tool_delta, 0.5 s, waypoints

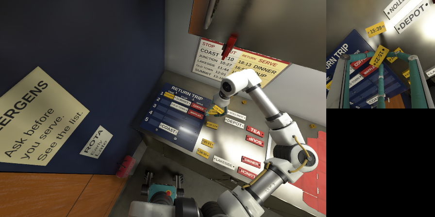R 294 750 349, 0 100 0, -10 0 -99, 40, tips 0 -28 199, 21 14 199, -21 14 199. Base. Camera 820, -1 89 45, 100 1 0

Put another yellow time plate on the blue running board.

R384465498500500373485t500509498i498492499m503493498 B500500500
